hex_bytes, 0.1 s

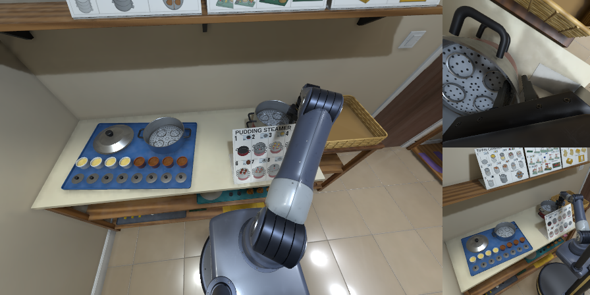R 407 688 642, 0 100 0, 78 0 -63, 26. Base. Head -6 54. Camera 1593, 0 81 58, 100 0 0

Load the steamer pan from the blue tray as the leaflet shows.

8038017B4800800800C33800800800800800
